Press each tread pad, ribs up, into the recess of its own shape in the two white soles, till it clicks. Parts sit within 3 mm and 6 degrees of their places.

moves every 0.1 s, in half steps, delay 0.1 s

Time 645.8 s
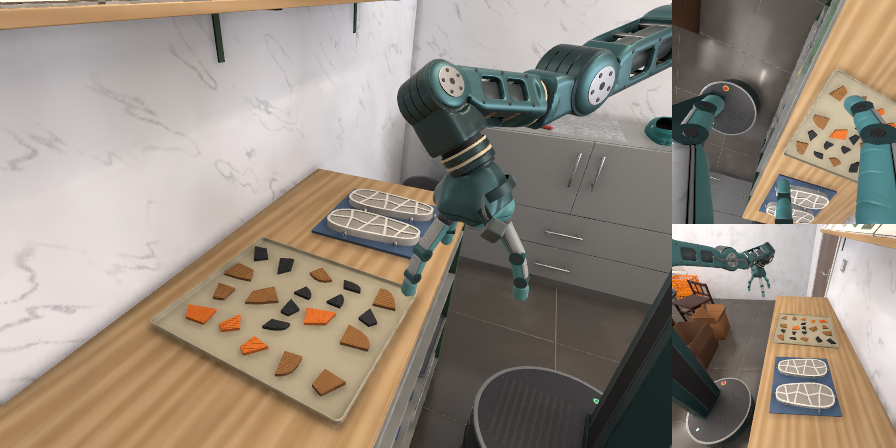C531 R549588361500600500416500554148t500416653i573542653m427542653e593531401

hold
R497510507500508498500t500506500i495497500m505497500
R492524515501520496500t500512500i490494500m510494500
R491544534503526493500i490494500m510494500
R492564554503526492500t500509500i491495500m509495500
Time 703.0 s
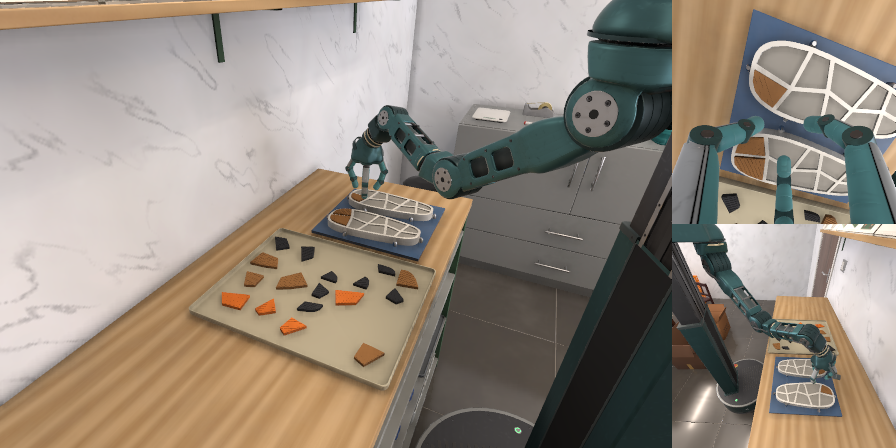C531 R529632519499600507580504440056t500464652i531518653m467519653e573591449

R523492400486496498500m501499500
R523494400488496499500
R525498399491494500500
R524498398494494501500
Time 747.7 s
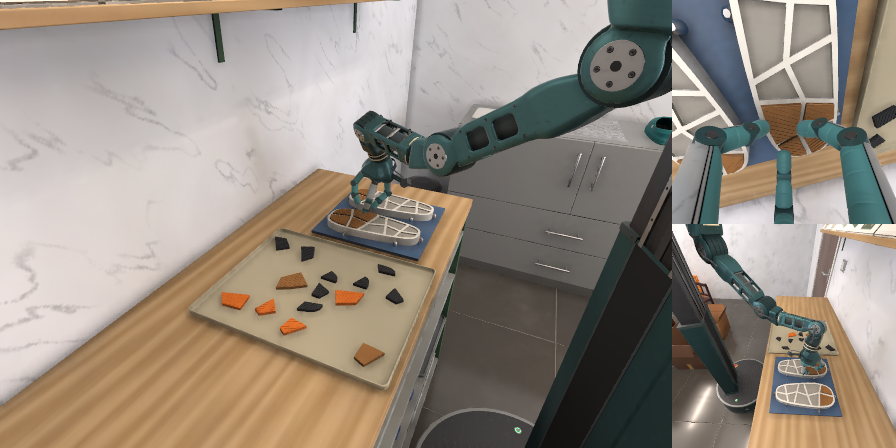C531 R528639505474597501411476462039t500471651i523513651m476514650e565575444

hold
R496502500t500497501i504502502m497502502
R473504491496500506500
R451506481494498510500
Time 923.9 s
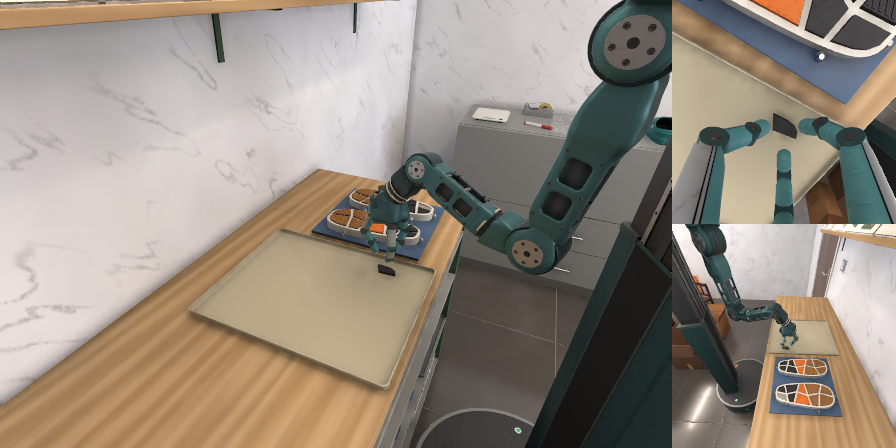C531 R537643450501600500590499456039t500473652i525514653m476514652e597601397

R496502497
hold
R500500500
hold
R500504500
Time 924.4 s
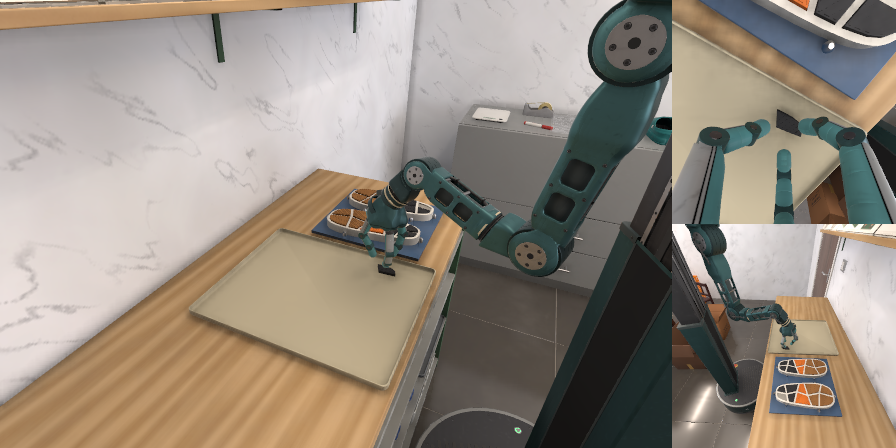C531 R536644448501600500590499456039t500473652i525514653m476514652e598601396

R500518500501498502500
R500532500
R500534500
R500530500
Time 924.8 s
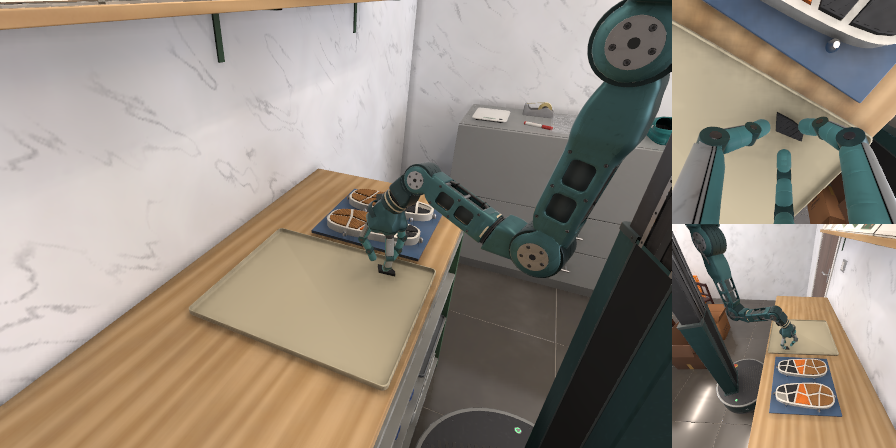C531 R536648448500600500590500457039t500473652i525514653m476514652e598601395

R500524500
R500518500
R500510500
hold
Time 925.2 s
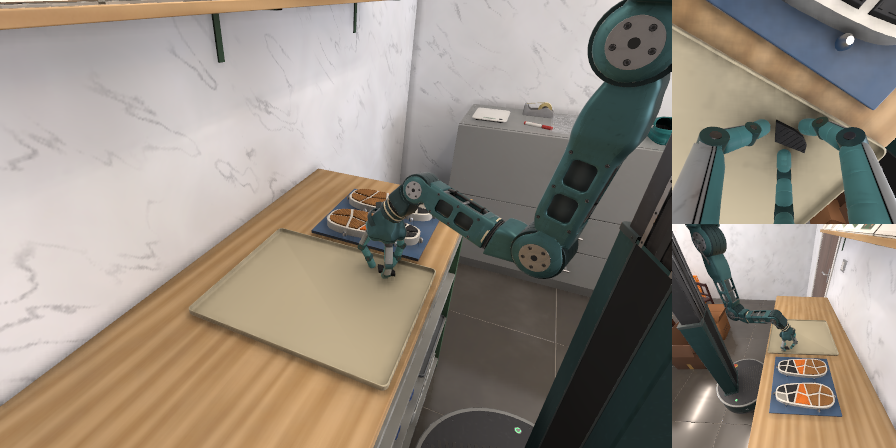C531 R536652449500600500590500457039t500473652i524514652m476514652e599601395

Rt500504500i496498500m504498500
hold
Rt500504500
Rt500504500i496498500m503498500
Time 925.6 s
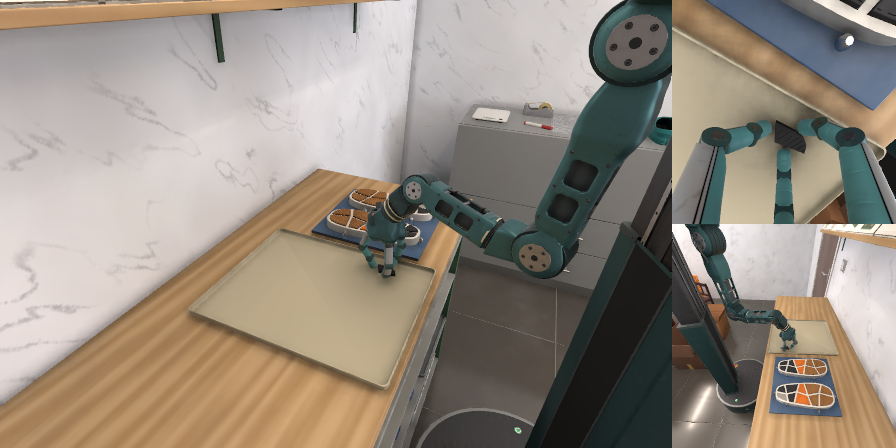C531 R536652449500600501590500457034t500475652i523513652m478513652e599601395

Rt500504500i496498500m503498500
Rt500504500
Rt500504500i497498500m503498500
Rt500504500i501500500m499501500
Rt500502499i497498499m502499499
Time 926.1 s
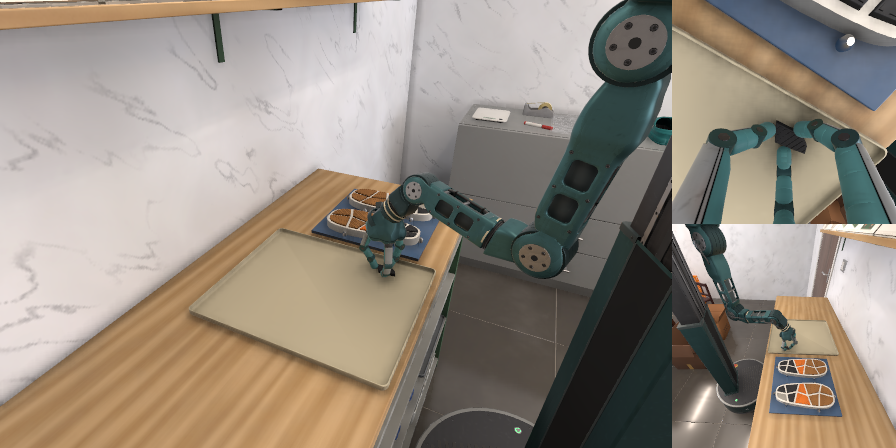C531 R536652449500600501590501457027t500480652i519511652m481511652e599601395

Rt500505498i493496497m507496497
Rt500506497i490494496m510494496
hold
hold
hold
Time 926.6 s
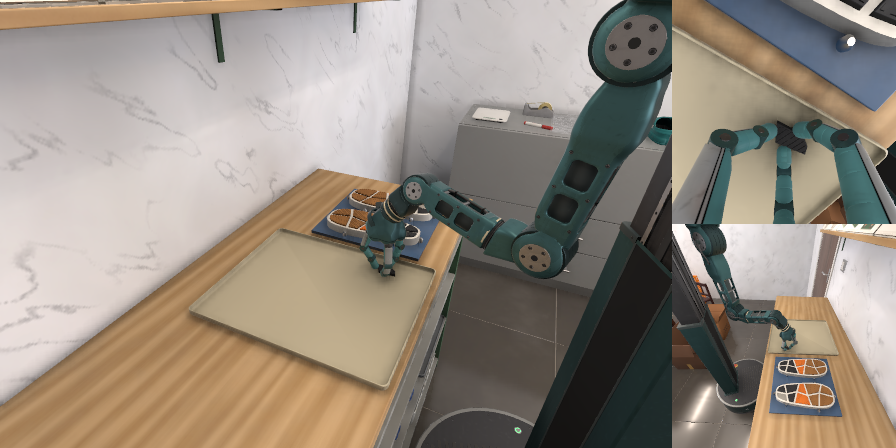C531 R536653449499600501590501457023t500482652i518511652m482510651e599601395

R502488499
R502470504
R507462519499498498500
R516462537498496496500
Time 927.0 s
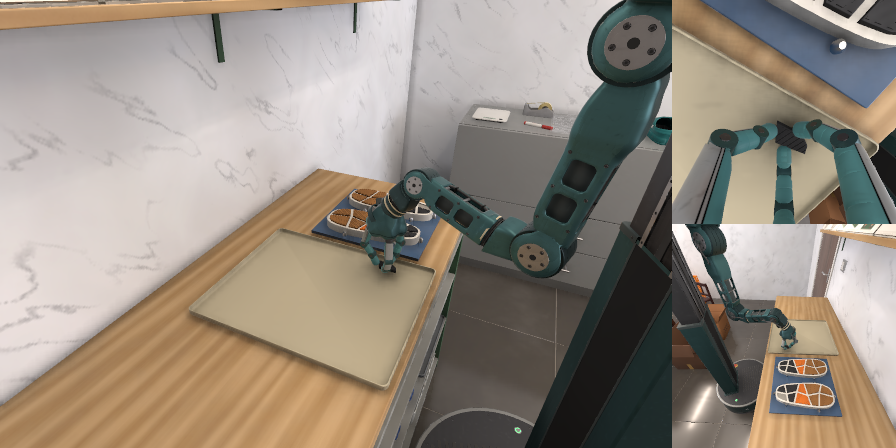C531 R536649449500600500590500457023t500482652i518511652m482510652e599601395

R526454563498494496500
R535448583496494497500
R543450595497494499500
R549458603496496502500
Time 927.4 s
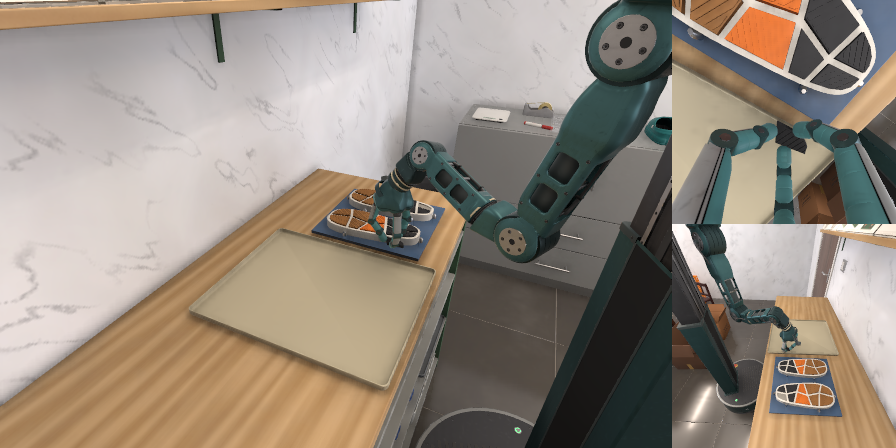C531 R542639464502600499592498461023t500482652i518511652m482510652e594600404

R555470609498500505500
R557480610498502510500
R559490609500506513500
R561496608502510517500
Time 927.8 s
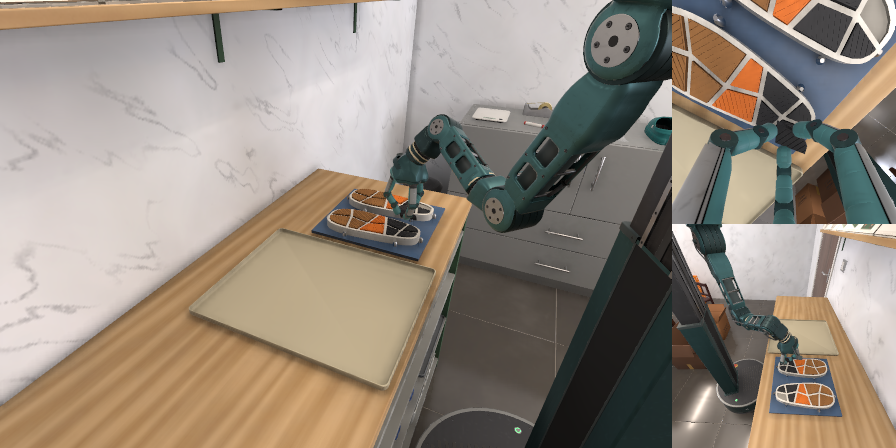C531 R554633488496600497592502461023t500482652i518511652m482510652e593595421

R560502606503514521500i490495496m509496496
R559510600504518522500i490495496m509496496
R554520589504524522500i490496496m509496496
R548526577504526518500i490496496m509496496
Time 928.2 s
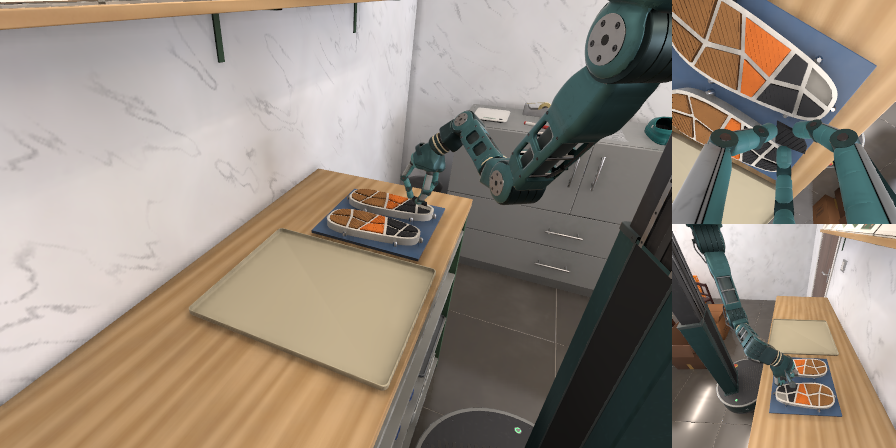C531 R567634510480598499585517451023t500482652i518511652m482510652e599588435

R536528556503524512500i490496495m509496496
R524524535503518507500i490496495m509497496
R513516518504510503500i490496495m509497496
R503508507i490496496m509497496
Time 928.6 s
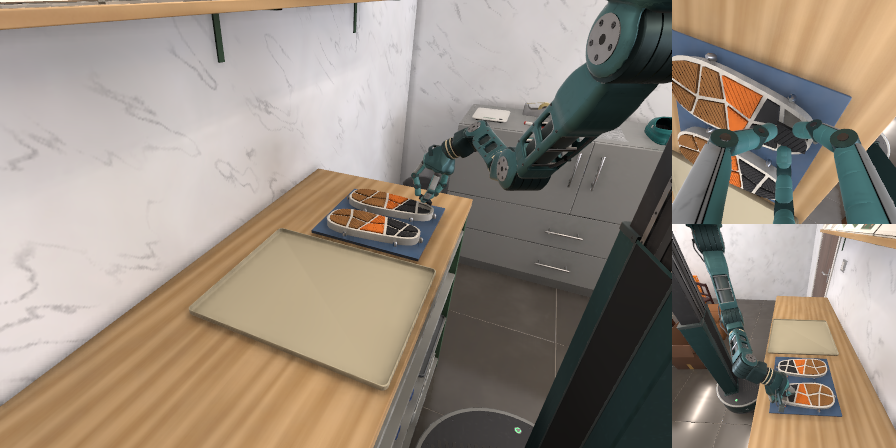C531 R574639521472596504575525439023t500482652i518511652m482510652e604584442

R499502503502502499500i490496496m509497496
Ri490496496m509497496
R499500498i490496496m509497496
Ri490496496m509497496
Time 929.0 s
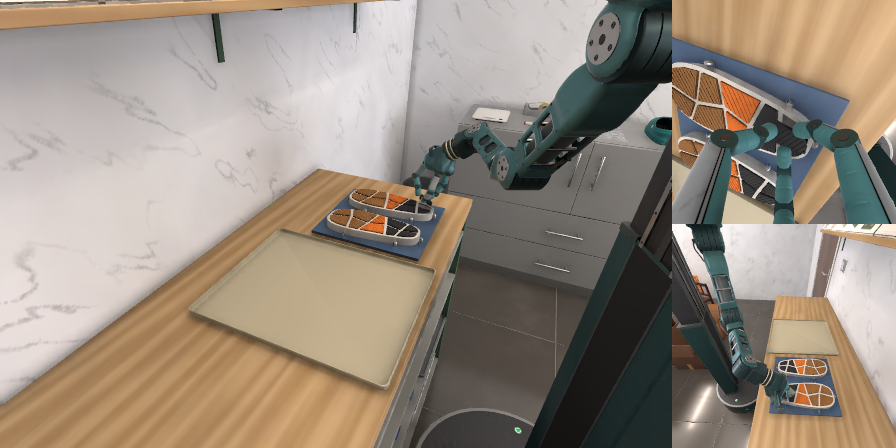C531 R574640522472596506574525438023t500482652i518511652m482510651e604583442

R499502498t500504498i491497496m508498497
R499508498t500502499i493498498m506499498
R499516498497502499500t500501500i495499499m504500499
R499516498t500500501i496499499m504500499
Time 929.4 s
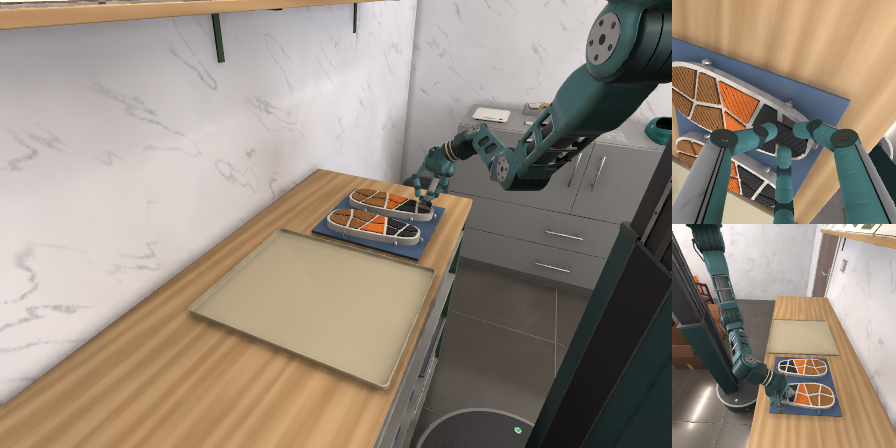C531 R574641522472596505574525438024t500482652i519511652m482510652e604584442

R500512500i496499498m503500499
R502506499t500499500i497500499m502500500
R504502500i497500499m502500500
Ri498500499m502500499
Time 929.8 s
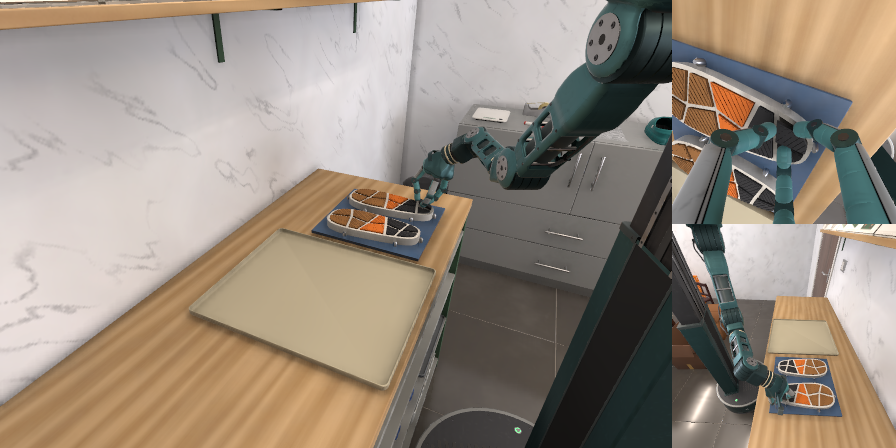C531 R574643522473596505574524437026t500480653i519511652m481511652e604583442

Rt500501499m501499499
Rt500500499i499500500m500500499
Rt500497500i501501500m498501500
Rt500495501i503501501m497502501
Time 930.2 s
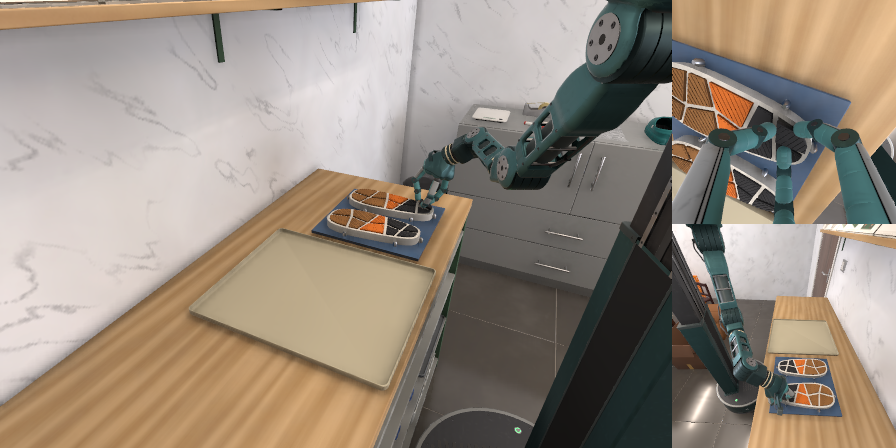C531 R574643522473596505574524437026t500480652i519511652m481511652e604583442

Rt500495501
Ri502501500
hold
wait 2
R499488498
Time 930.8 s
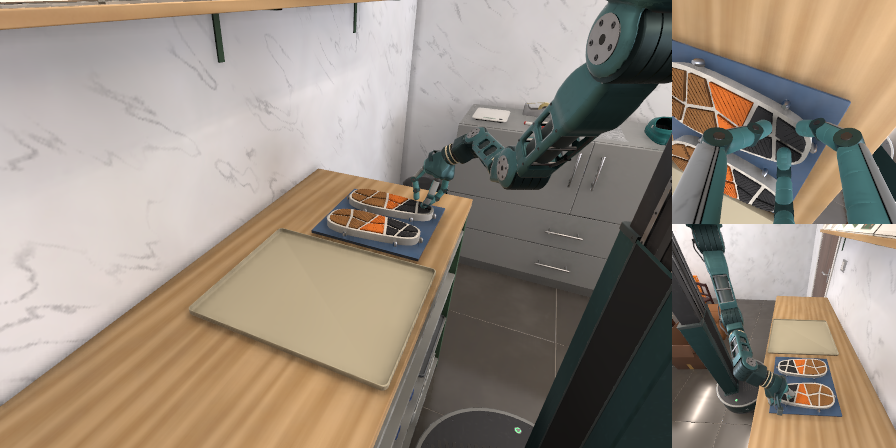C531 R574643522473596505574524437034t500475653i522513652m479512653e604583442

R498480496498500501500t500501500i499500500m500500499
R483484488487498504500m501500500
R473496480476496505500
R479504488482496504500
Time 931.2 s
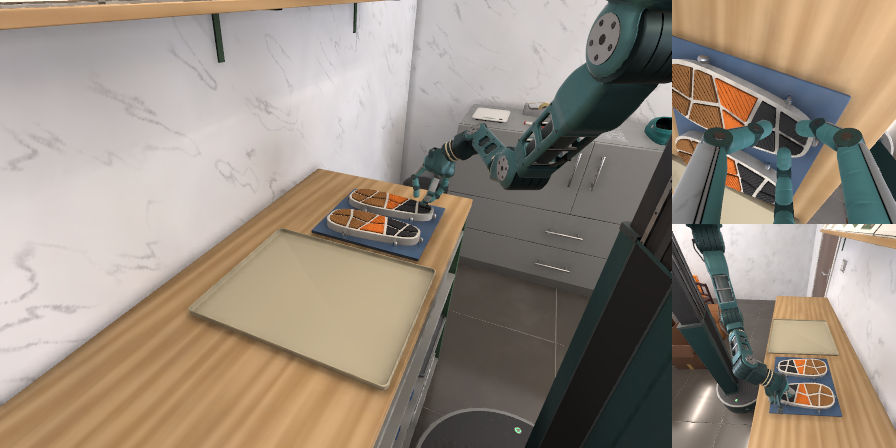C531 R573641520471596501574522436033t500475653i522512652m479512652e604583443

R494512496
R502522499
R504530500
R502534499i503502502
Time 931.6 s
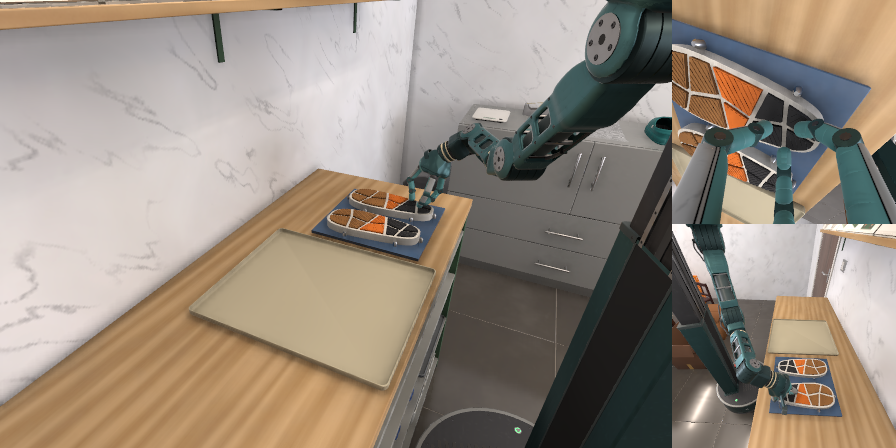C531 R571643519470595493574519436030t500476653i518511650m479512653e603580447

R498534496i507504505
R496532495i511506507
R495532494497500499500i513508508
Ri515509508
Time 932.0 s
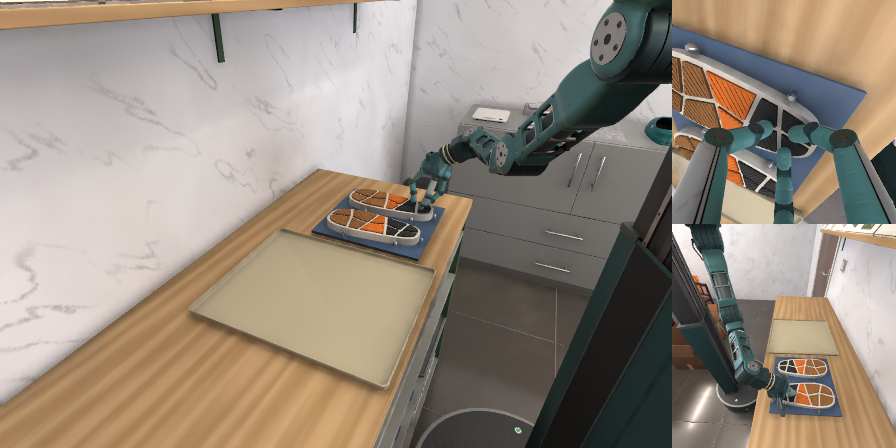C531 R572644519469595494574520436026t500476653i513508647m479512652e604578449

Ri517510509
R496526495i518511509
R498500496i520512510
R498474496497496499500t500497500i525514510m498501500
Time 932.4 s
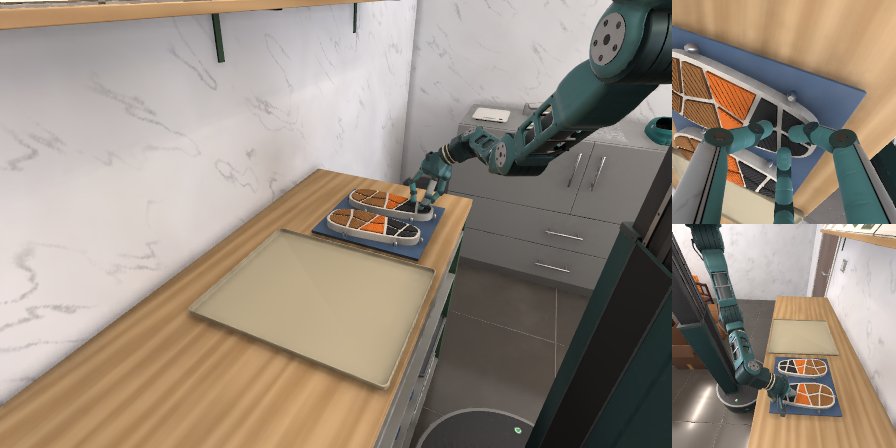C531 R572644519470595494574519436026t500476653i514508648m479512653e603578448

R496468487500488500500t500492500i530517507m493504500
R490472474504476498500t500487500i531518501m488507500
R478472455505458493500t500484500i527515496m485509500
R469470440507446488500i504502496
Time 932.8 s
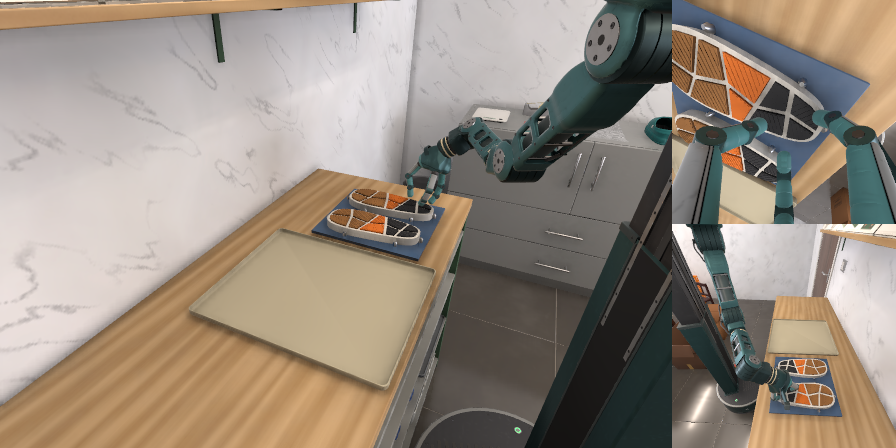C531 R570638515473596491582518446063t500466653i545526657m471517653e603581446

R460474426506442484500i490494497
R456482417502442486500i485491499
R452486410499444489500i490494499
R453492403497448493500
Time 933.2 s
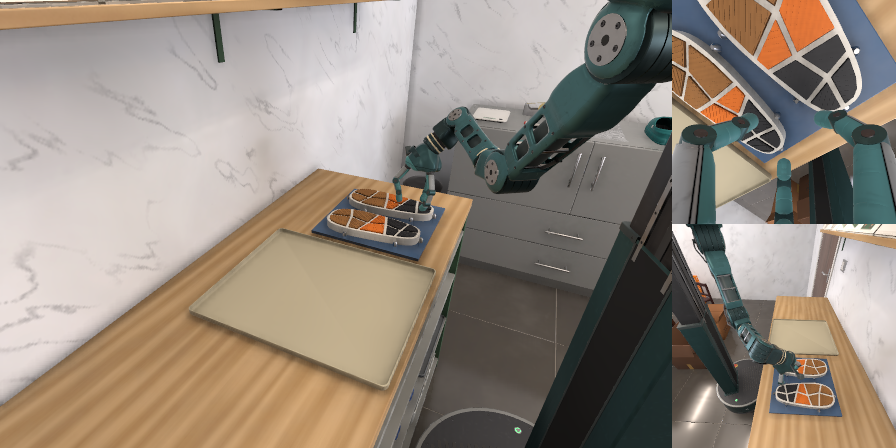C531 R561633499488598486599510486072t500457653i541523653m462522653e597584440

R453498398494452496500
R452504396491456500500
R452516396490464503500
R454526400487474504500
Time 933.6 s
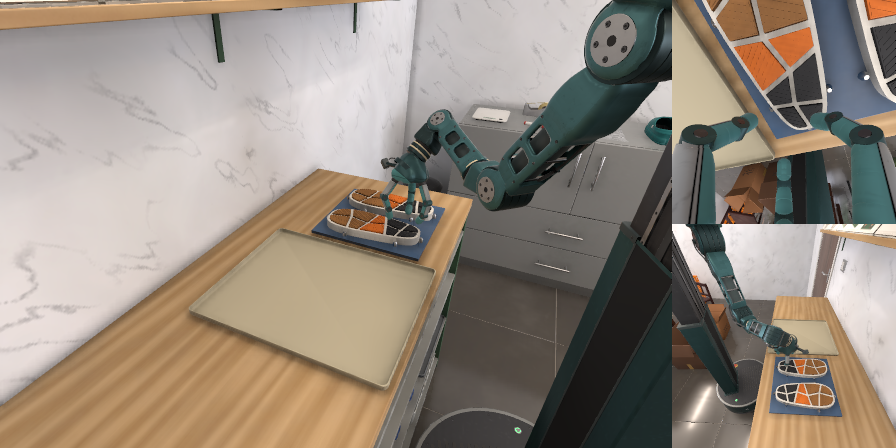C531 R551633477496598480598508520071t500457653i538522653m462522653e592589432

R460536408485488505500
R466542421484496508500
R475538439486502507500
R485528459491504504500
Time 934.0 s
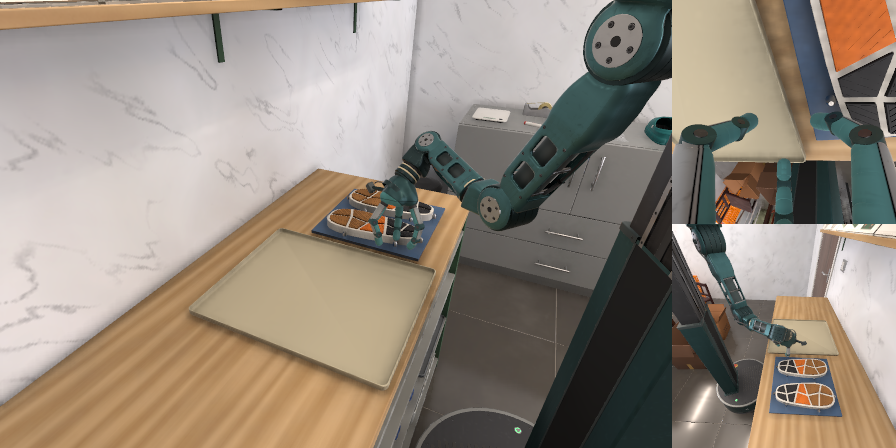C531 R543641458494595470595515527071t500457653i538522653m462522653e591594421

R491518476495502503500
R495508489
hold
hold
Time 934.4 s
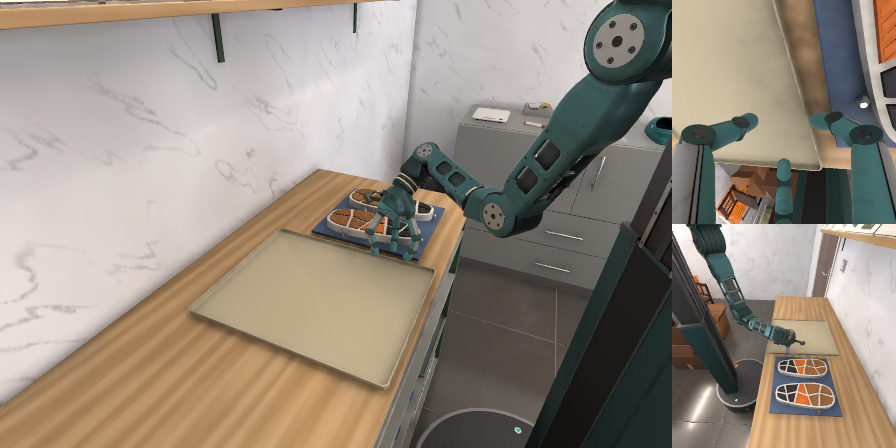C531 R541644453492594466595517525071t500457653i538522653m462522653e591596418

hold
R501518502
R501534502500502500500
R499528498
R497516495
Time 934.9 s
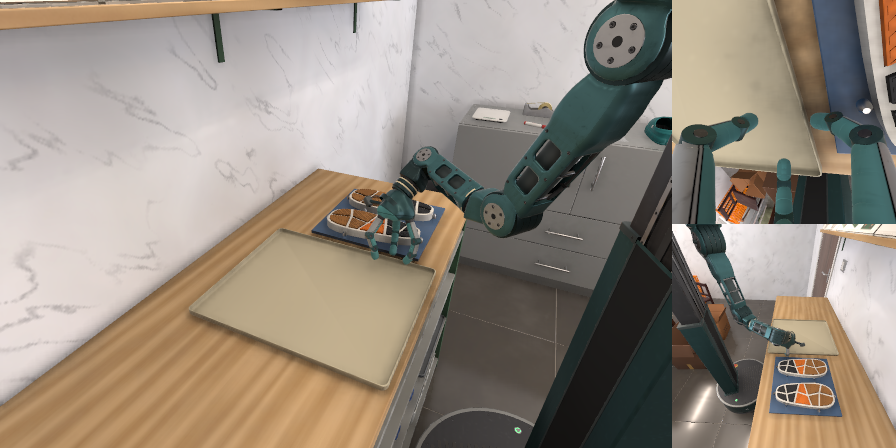C531 R541647453492594466595517525071t500457653i538522653m462522653e591596418

R492506488
R490502483
R482500477
R478500473
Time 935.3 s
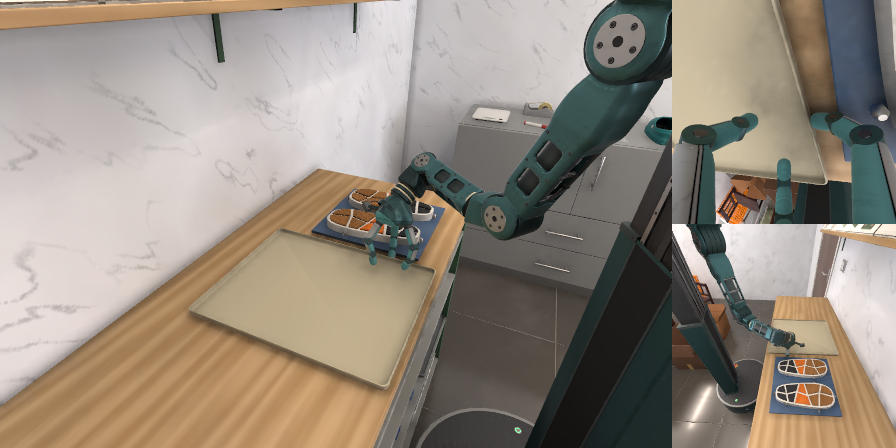C531 R540649451492594467595517525071t500457653i538522653m462522653e591596416

R473500466
R468500462
R468500460i498499500
R470500461
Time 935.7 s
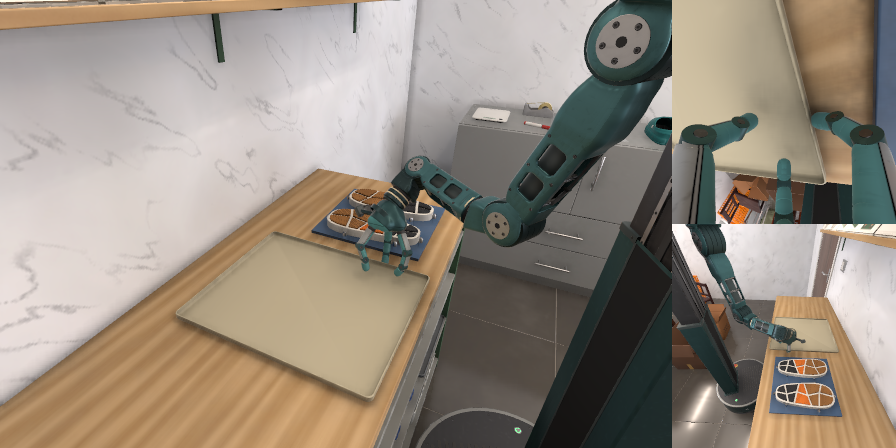C531 R534649445492594467596516525071t500457653i539522653m462522653e591598412

R473500466
R475500472i498499500
R483500479i498499500
R489500487i497498500
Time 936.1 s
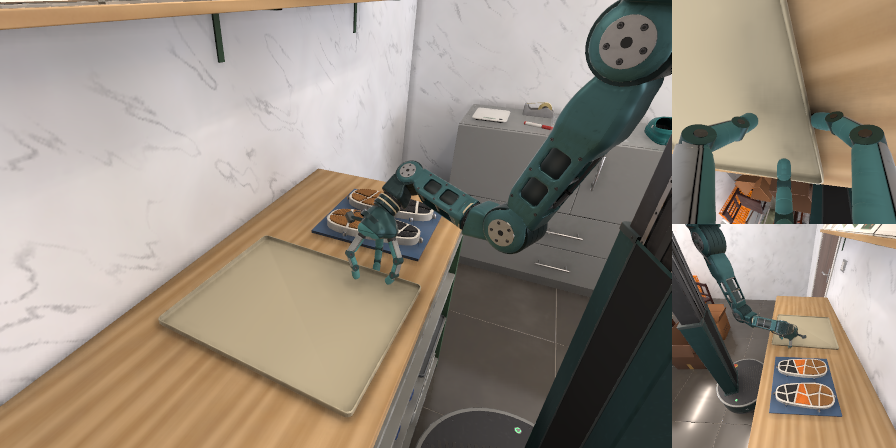C531 R528649437492594467596516525071t500457653i538522653m462522653e590598408

R498496496
R504492503
hold
Ri499500500
